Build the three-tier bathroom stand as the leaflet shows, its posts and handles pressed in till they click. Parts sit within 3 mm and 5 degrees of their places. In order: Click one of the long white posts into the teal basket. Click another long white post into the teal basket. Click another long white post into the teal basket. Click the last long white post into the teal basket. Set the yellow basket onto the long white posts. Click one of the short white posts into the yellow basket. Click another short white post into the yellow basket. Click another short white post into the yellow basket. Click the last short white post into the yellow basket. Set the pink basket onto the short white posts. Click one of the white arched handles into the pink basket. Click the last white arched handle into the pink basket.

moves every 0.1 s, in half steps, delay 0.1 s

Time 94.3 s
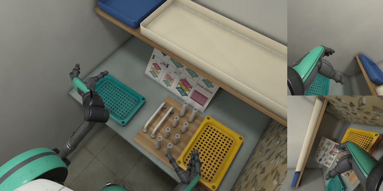C560 R533693301477502597589541520096t515488623i521606624m504606625r487607622l472604602e499718176 L447667377525528593597499475096t515512623i521394624m504394625r487393622l472396602e410716299

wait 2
Li501500500r500511501l500502501
Li502500500m501500500r500542494l502524507
Li502500500m502500500r502563467l506554496
Lr503551448l507561468
Ll505539455
Ll501511465
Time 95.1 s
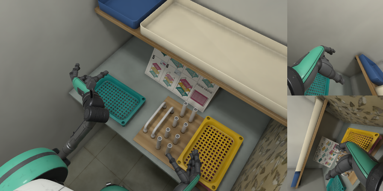C560 R533693301477502597589541520096t515488623i521606624m504606625r487607622l472604602e499718176 L447667377525528593597499475096t515512623i523395624m505394625r488450603l476437606e410716299

Ll500499484
Lr500499495l500499494
R500494500 L500494500e512500488
R500480500e500482500 L500480500e531494471
R499462498e500466500 L499462498e545480458
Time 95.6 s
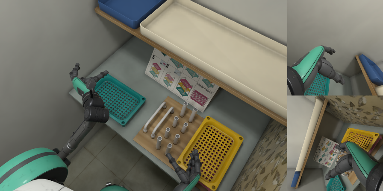C560 R533693301477502597589541520096t515488623i521606624m504606625r487607622l472604602e499717176 L447667377525528593597499475096t515512623i523394624m506394625r490460567l478461560e411716298

R499448498e501456502 L499448498e550468459
R499442498e502454505 L499442498e550460465
R500448500e502456504 L500448500e539458470
R501458502e500456500 L503458501e527458471
R501462502e501454497 L503460501e524458470
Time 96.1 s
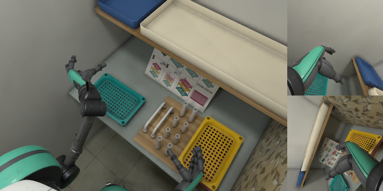C560 R533681301477501597589540520096t515488623i521606624m504606625r487607622l472604602e500708177 L447655377525528593597498475096t515512623i523394624m506394625r490460566l478461560e423708290

R500462500e500454496 L500462500e524456465
R500472500e496452491 L500472500e521458458
Le519474463
hold
L500504500
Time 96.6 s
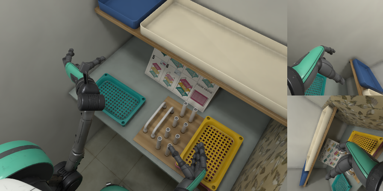C560 R533672301477502597589540520096t515488623i521606624m504606625r487607622l472604602e499696175 L447646377525528593597499475096t515512623i523394624m506394625r490460566l478461560e429698281

hold
hold
hold
L500494500503500501500
L502486504510500507500
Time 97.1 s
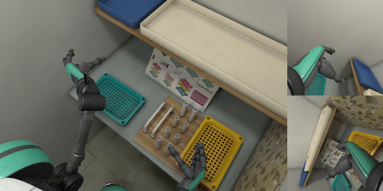C560 R533673301477502597589541520096t515488623i521606624m504606625r487607622l472604602e499697176 L447646377524528593597499475096t515512623i523394624m506394625r490460566l478461560e429699281

L503474507521500513500e487502499
R500498500 L509462511530500518500e480502500
L522452510539504524500e471502504
L539444505549510533500e459504505
L559444496555518541500e451504504
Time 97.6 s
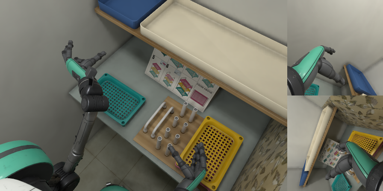C560 R533672301477502597589540520096t515488623i521606624m504606625r487607622l472604602e499697175 L449638379522512597596516476096t515512623i523394624m506394625r490460566l478461560e425699282

L586450487558526549500e447500508
L615468474557536556500e440496509
L641500458552548564500e436494508
L657540445545556572500e432492510
L663588433534562579500e430490511
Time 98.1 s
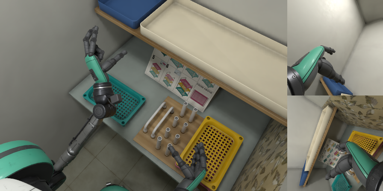C560 R533672301477502597589540520096t515488623i521606624m504606625r487607622l472604602e499697175 L470627375544484588574562475096t515512623i523394624m506394625r490460566l478461560e412699283

L651632425523564584500e433486512
L628672422512562587500e433482512
L595700423501556587500e438480514
L558712427494550586500e443478514
L521710434490542581500e449480513
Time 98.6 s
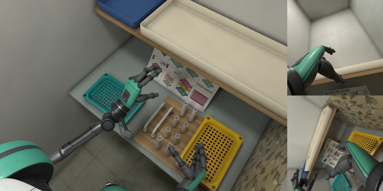C560 R533672301477502597589540520096t515488623i521606624m504606625r487607622l472604602e499697175 L511665354585523548490595471096t515512623i523394624m506394625r490460566l478461560e397696285

L493692444488532573500e457482512
L475666458489522564500e465484509
L467630469490514552500e475486507
L469590479493510538500e483488505
L480552489496506521500e491494504
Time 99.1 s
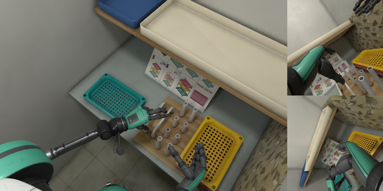C560 R533672301477502597589540520096t515488623i521606624m504606625r487607622l472604602e499697176 L510712340564573523432568473096t515512623i523394624m506394625r490460566l478461560e387691288

L491520495498502510500e496498502
hold
hold
hold
hold
hold
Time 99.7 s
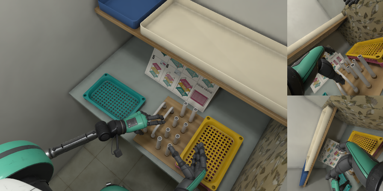C560 R533672301477502597589541520096t515488623i521606624m504606625r487607622l472604602e499697175 L507720339557580520425560473096t515512623i523394624m506394625r490460566l478461560e385690288

hold
L500498500
hold
L500498500
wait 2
R504510498494500496500 L508504494498502505500t500495501i500509501m500506500
R508520499488502492500 L517510488495506513500t500489501i500514501m500511500
R509532500482508488500 L530516483493510523500t500489501i501514500m500512500
R502540505480514485500e482504514 L536520478490512528500t500488500i501511500m500512500
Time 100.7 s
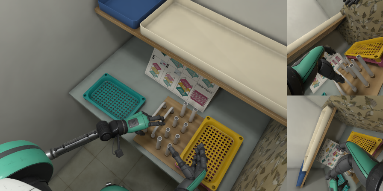C560 R533674301478505597590539519096t515488623i521606624m504606625r487607622l472604602e500697175 L508720338555581519423558474096t515509624i523400625m506397625r490460566l478461560e388692288

R496540511479522483500e475506522 L540524472491510530500t500488500i500512500m500512500
R489530514481526482500e474506531 L536528471493508529500t500488500i500506500m500512500
R488520512479526483500e485508535 L523532479497506519500t500489500i500505500m500510500
R490514507477520482500e504506533 L509534490t500496500i500504500m500505500
R499508498472514482500e530506528 L501522497t500497500m500503500
